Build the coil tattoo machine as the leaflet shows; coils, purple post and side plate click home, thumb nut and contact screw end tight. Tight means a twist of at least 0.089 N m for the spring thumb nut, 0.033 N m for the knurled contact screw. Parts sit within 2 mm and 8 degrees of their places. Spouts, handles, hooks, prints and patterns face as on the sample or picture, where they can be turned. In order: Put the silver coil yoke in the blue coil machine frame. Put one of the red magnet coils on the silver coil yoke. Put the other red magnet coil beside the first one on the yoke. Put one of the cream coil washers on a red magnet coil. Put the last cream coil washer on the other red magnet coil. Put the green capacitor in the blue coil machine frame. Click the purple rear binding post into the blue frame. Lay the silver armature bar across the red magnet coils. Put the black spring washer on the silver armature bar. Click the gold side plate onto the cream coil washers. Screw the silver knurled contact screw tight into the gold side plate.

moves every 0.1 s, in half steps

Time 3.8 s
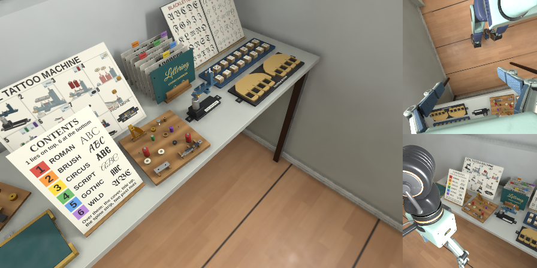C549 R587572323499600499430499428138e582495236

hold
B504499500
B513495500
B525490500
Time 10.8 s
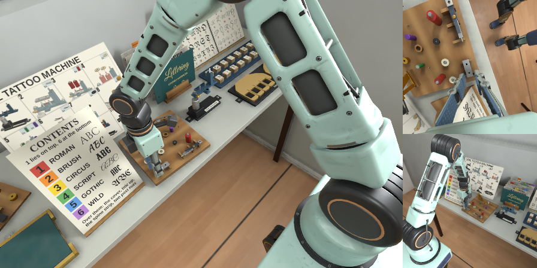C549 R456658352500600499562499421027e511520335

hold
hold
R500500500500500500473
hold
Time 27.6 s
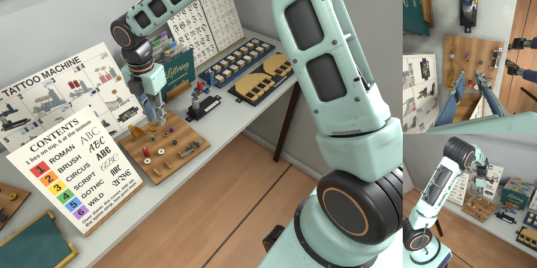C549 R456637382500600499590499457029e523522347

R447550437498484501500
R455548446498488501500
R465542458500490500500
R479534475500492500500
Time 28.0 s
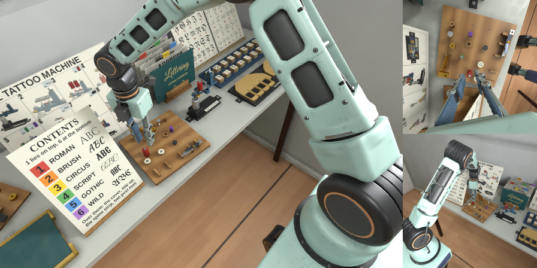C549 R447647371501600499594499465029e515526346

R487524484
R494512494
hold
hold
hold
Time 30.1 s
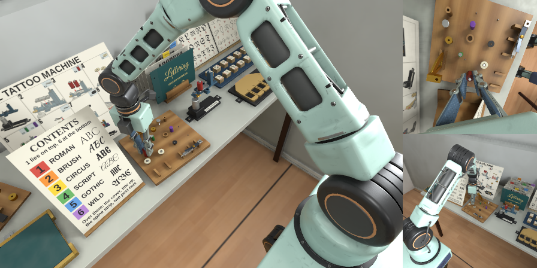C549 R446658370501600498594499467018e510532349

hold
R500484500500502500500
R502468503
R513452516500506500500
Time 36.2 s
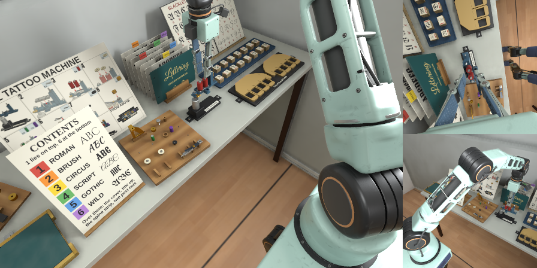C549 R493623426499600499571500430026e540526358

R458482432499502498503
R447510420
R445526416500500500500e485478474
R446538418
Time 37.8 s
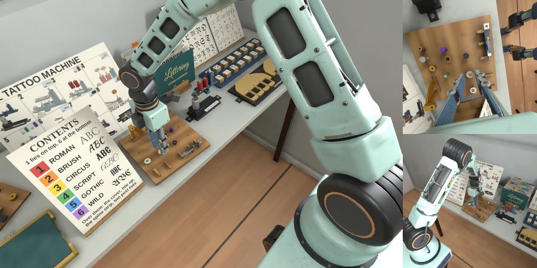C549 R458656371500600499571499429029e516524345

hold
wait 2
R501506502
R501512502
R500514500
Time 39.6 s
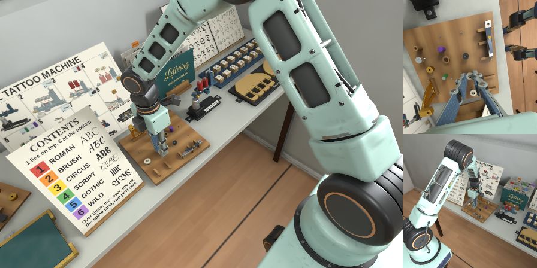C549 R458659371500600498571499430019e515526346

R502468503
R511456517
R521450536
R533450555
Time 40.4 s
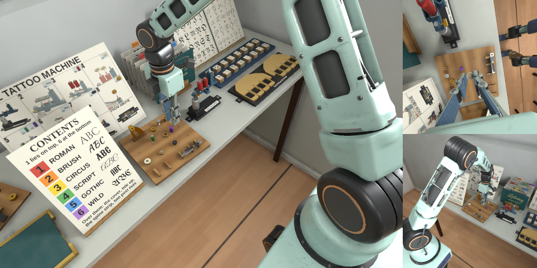C549 R469641388500600498571499430019e529520348

R548462576
R549464578
R549466578
R548470576
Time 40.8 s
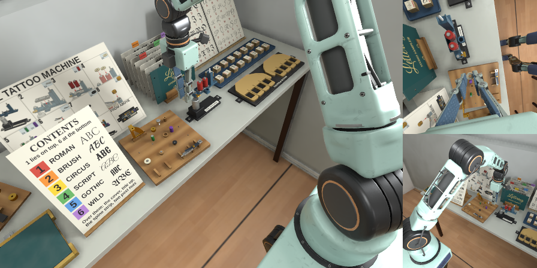C549 R480631407500600498571499430019e535521352

R545474573
R540482565
R532490553
R521502536
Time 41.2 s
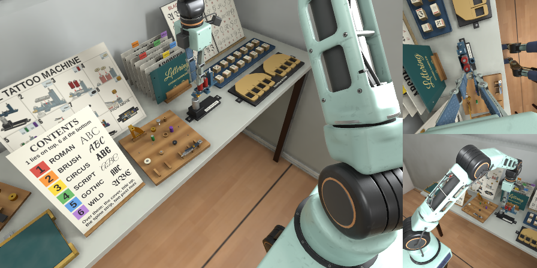C549 R489627422499600498571499430019e539525357

R513508523
R505508508
R501502502
hold
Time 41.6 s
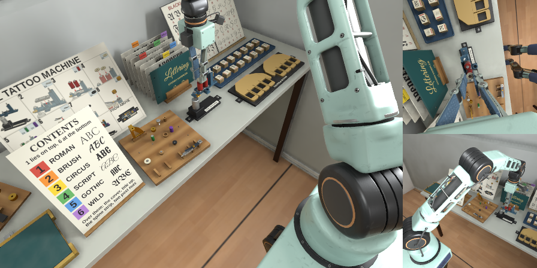C549 R491628425499600498571499430019e539527358

hold
R499502498
R499506498
R500508500
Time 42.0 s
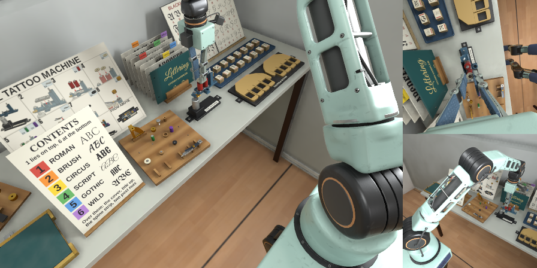C549 R491629424500600498571499430019e539527358

R500508500
R500508500
R500510500
hold
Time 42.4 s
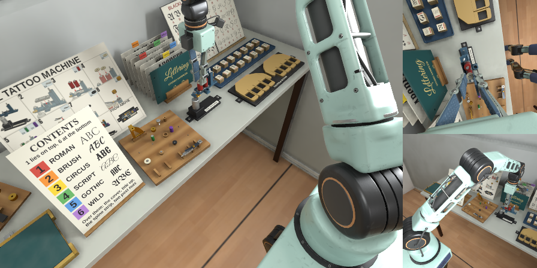C549 R491631424499600498571499430019e539527359

hold
hold
hold
R500500500500500500510
R500500500500500500509
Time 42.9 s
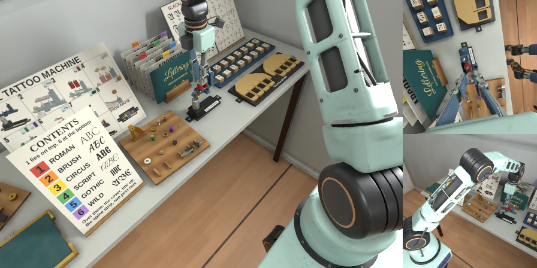C549 R491631424499600498571499430024e539527359

hold
hold
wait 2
R499486498
R495472492
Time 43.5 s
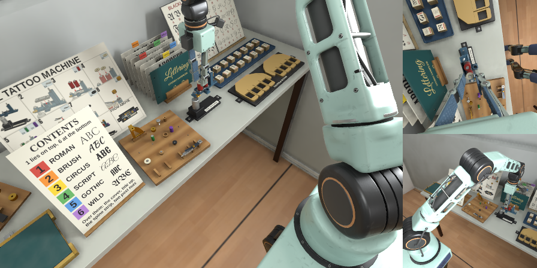C549 R491631424500600498571499430028e539527359

R479474471
R463486448500502500500
R451502432
R447514422500504500500
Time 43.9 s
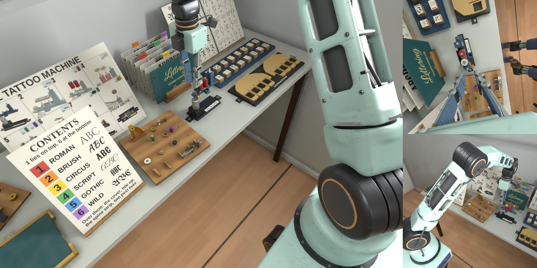C549 R485626417499600499570500429028e537522353

R446524421
R445528424500502500500
R445534424500502500500
R448536424498504501500
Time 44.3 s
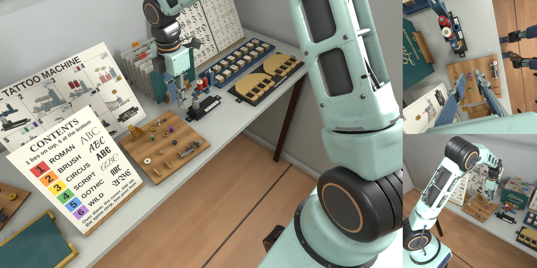C549 R472633397500600499569500427028e530519348

R448536424
R448538424498502501500
R446540425500502500500
R450542427500504500500
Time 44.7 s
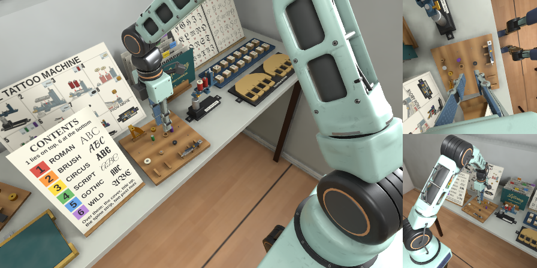C549 R460641380500600499567499426028e522520344

R452544431
R455546434498502501500
R461540444500502500500
R470536455500502500500
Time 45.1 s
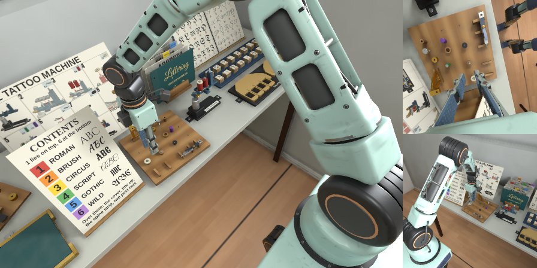C549 R451651366501600499566499424028e513524341

R480530473
R491524487
R496512493
hold
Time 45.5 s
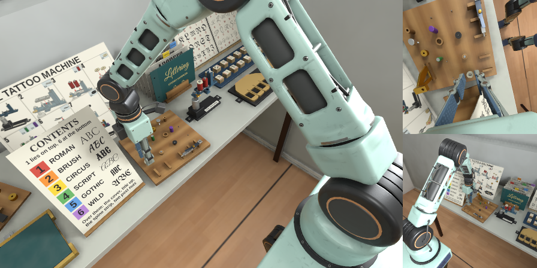C549 R448656362500600499565499424028e509526341

hold
hold
R501506502
R501512502
R500514500
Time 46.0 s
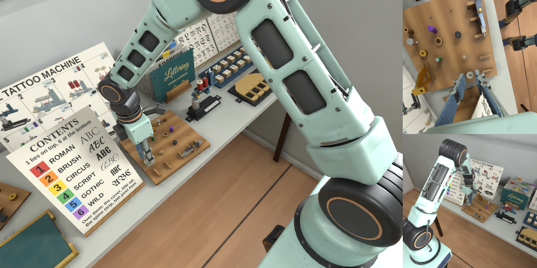C549 R448657362500600499565499424028e509527341

R498512501
R500506500
R500502500
hold
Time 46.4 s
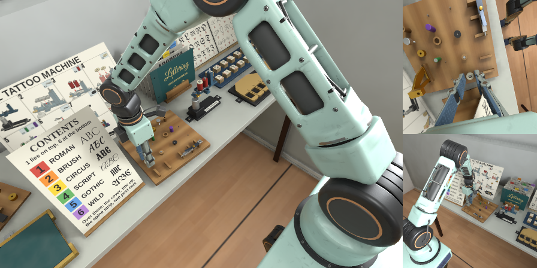C549 R448659362500600499565499424028e508528342

R500500500500502500472
hold
hold
hold
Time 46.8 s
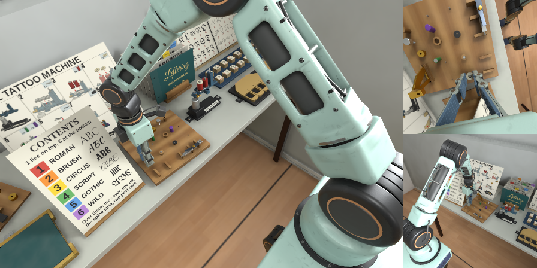C549 R448659362500600499564499424020e508528342

hold
hold
hold
hold
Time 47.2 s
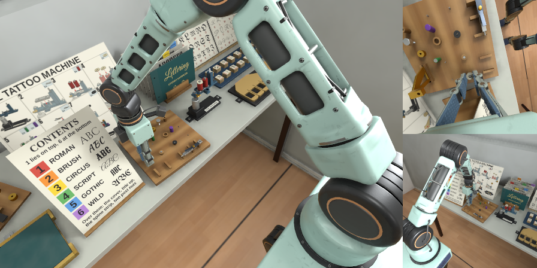C549 R448659362500600499565499424019e508528342

R500482500
R502464503
R515448519500498500500
R529442541500496500500
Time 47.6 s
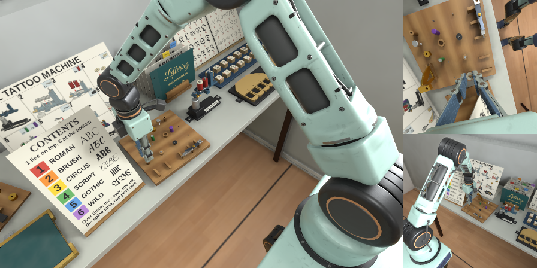C549 R449652364500600499565499424019e511524340

R542444561
R550450573500498500500
R555456576
R557462580500498500500
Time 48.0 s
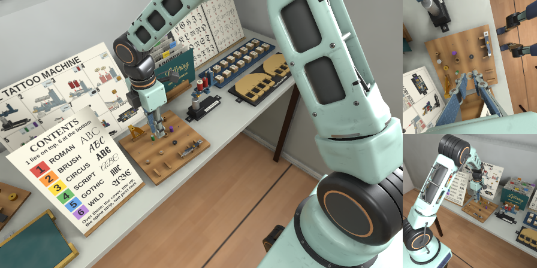C549 R459640378500600499566499425019e522519343

R558466582500496500500
R558468582
R559470583500498500500
R559472583500496500500
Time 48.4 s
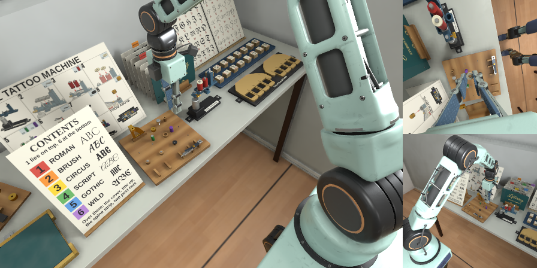C549 R472633397499600498568499427019e531519348

R559476583
R559478583502498499500
R559482583502498499500
R558484582502498499500
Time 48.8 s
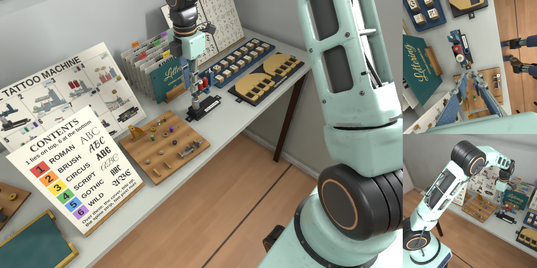C549 R485628415499600498570500428019e537522354

R550492570500498500500
R541498559500498500500
R529506541502498499500
R518510524
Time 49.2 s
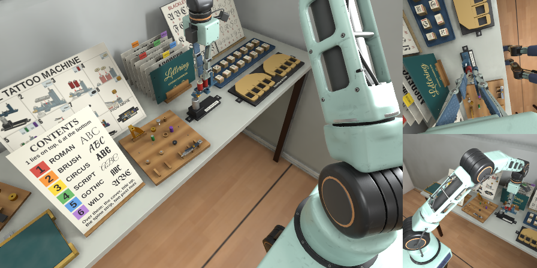C549 R494628428499600498571499430019e541527360

R507506510
R501502504
hold
hold
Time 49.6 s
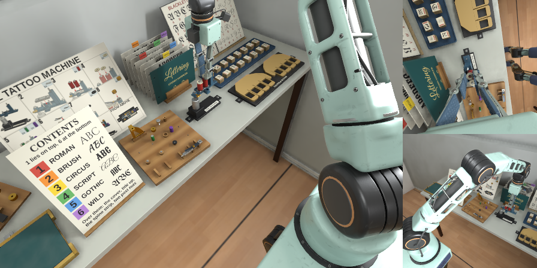C549 R495628429499600499571500430019e541528360

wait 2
R499502498
R499504498
R499506498
R500508500
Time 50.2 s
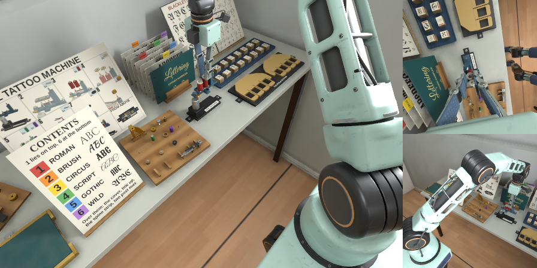C549 R495629429499600499571500430019e540528360

R500510500
R500510500
R500506500
hold
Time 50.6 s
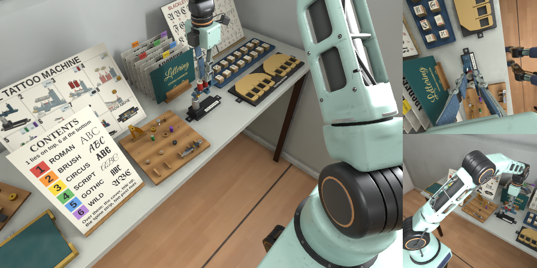C549 R495631429499600499571500430019e540529361

hold
R500500500500500500510
R500500500500500500509
hold
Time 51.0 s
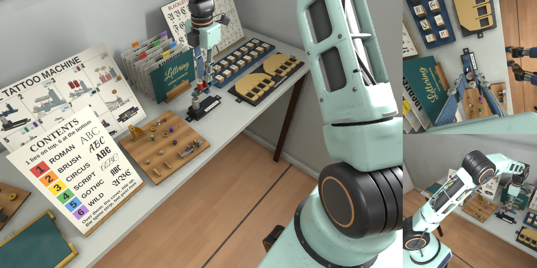C549 R495631429499600499571500430028e540529361

hold
hold
hold
R499486498500502500500
R494472494500506500500
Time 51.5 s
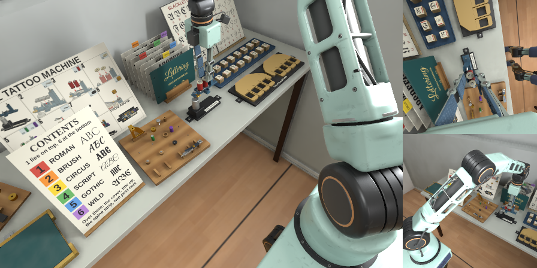C549 R495629429499600499570500429028e540528360

R479466478500516500500
R460472461500526500500
R444484448500532500500e478480474
R440498441500534500493
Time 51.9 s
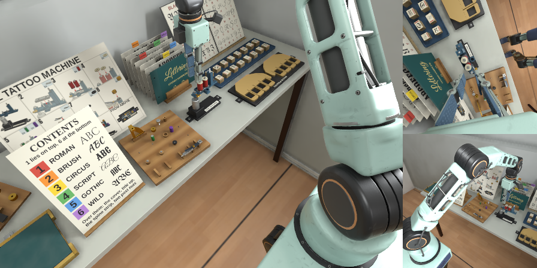C549 R487624422499600499557500418028e537524355

R439510440499534498500
R437514441498534501500
R438520442498534501500
R440524441500534500500
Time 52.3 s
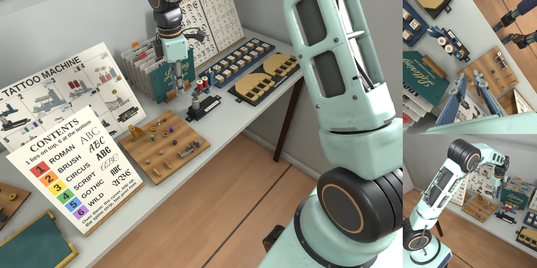C549 R472628407499600499531499405021e530522350

R438530442500534500500
R441534446500534500500
R447538448500534500500
R447544448498532501500
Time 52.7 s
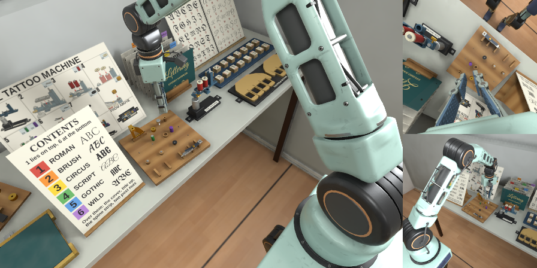C549 R460636395500600499506499400021e521523346

R449550452498532501500
R455556457500532500500
R466556467501530502500
R476554478501526502500
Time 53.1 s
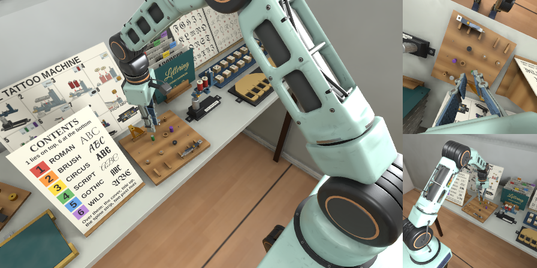C549 R451648386500600499483499402021e511527344

R488544489500518500500
R494530494500512500500
R499514498
hold
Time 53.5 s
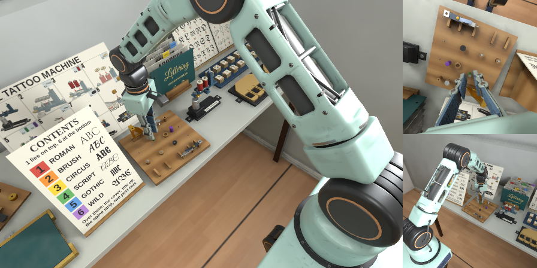C549 R450653385500600499475499403021e508531345

hold
R501504502
R501512502
R501518502
R499518503
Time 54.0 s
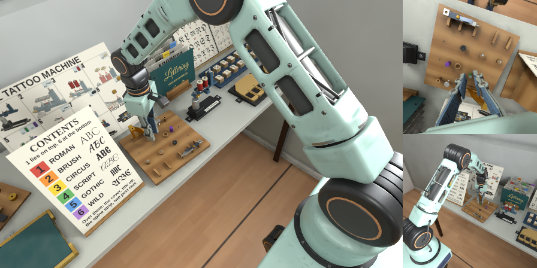C549 R450655385500600499475499403021e507532345

R498516501
R500512500
hold
hold
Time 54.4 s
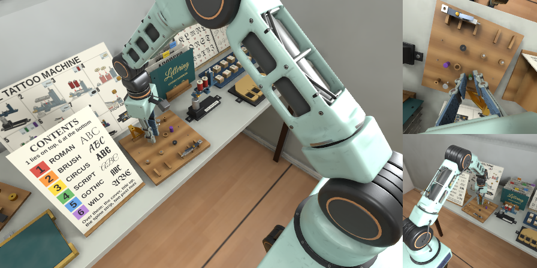C549 R450658386500600499475499403021e506533346

R499500498500502500479
hold
hold
hold
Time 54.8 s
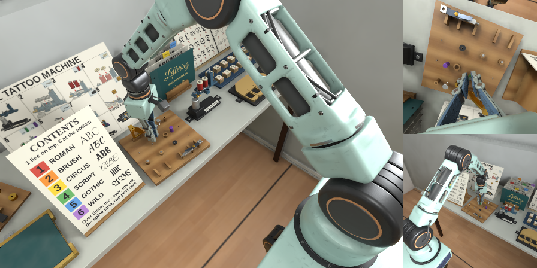C549 R450658385500600499474499403010e506533346

hold
hold
hold
hold
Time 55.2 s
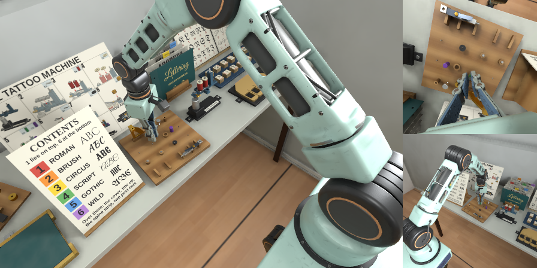C549 R450658385500600499474499403009e506533346

R500484500
R504464502500502500500
R519444514500510500500
R537436528500516500500
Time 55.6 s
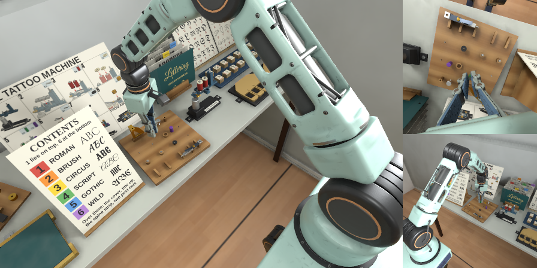C549 R451651387500600499471499404009e509529344

R553434542498518501500
R563434549498518501500
R571438554499518498500
R571442554499520498500
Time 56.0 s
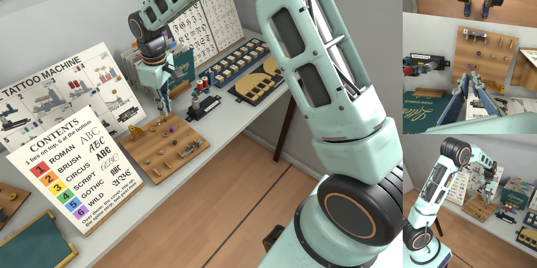C549 R465637397499600499458499409009e519522344

R573446557500520500500
R576450558500520500500
R577456559499520498500
R578464561501520497500
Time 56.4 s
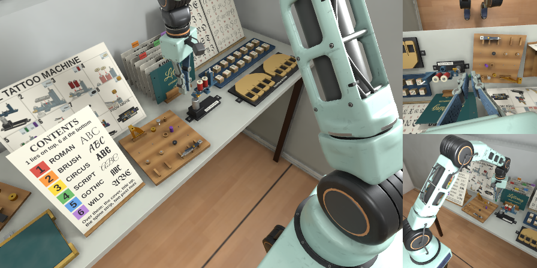C549 R481626410499600499445498417009e528518345

R578482561502520499500
R573502557500518500500
R553532542500516500500
R527552523500514500500
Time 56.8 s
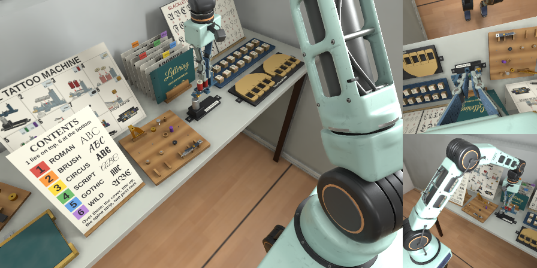C549 R495624421499600499435498424009e533520350

R509550506502510499500
R503538501502506499500
R500518500
hold
